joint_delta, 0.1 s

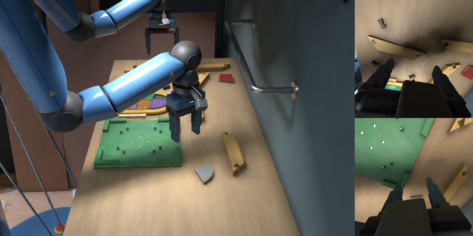R joints -6 8 103 1 -111 -99, 476 -161 71, -1 1 -100, 96 28 0, 58. L joints 15 26 85 -1 -111 58, 567 351 111, 0 0 -100, 95 -30 0, 94. Torso joints 641. Base. Camera 168 -1032 668, 27 82 -51, 95 -32 -1

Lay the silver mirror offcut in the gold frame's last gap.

R576511482493509497500 B500500500
